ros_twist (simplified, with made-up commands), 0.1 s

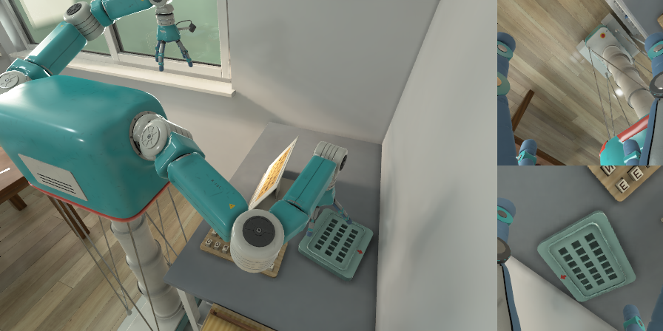R 149 -645 281, -1 0 -100, 100 0 -1, 126, tips 0 -73 123, 96 0 109, 0 72 123, -96 0 109. L 419 -16 567, 0 0 -100, 0 -100 0, 126, tips 0 73 123, 73 0 123, 0 -73 123, -73 0 123. Base. Camera -384 -655 894, 70 30 -65, 38 -92 0

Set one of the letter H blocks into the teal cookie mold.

right_twist: {linear: {x: 0.004, y: 0.000, z: 0.000}, angular: {x: 0.00, y: 0.00, z: 0.00}}
right_gripper: {position: 0.126}
right_thumb: {thumb_x: 0.000, thumb_y: 0.000, thumb_z: 0.000}
right_index: {index_x: 0.000, index_y: 0.000, index_z: 0.000}
right_middle: {middle_x: 0.000, middle_y: 0.000, middle_z: 0.000}
right_ring: {ring_x: 0.000, ring_y: 0.000, ring_z: 0.000}
left_twist: {linear: {x: 0.005, y: 0.000, z: -0.001}, angular: {x: 0.00, y: 0.00, z: 0.00}}
left_gripper: {position: 0.126}
left_thumb: {thumb_x: 0.000, thumb_y: 0.000, thumb_z: 0.000}
left_index: {index_x: 0.000, index_y: 0.000, index_z: 0.000}
left_middle: {middle_x: 0.000, middle_y: 0.000, middle_z: 0.000}
left_ring: {ring_x: 0.000, ring_y: 0.000, ring_z: 0.000}
cmd_vel: {linear: {x: 0.205, y: 0.000}, angular: {z: 0.00}}
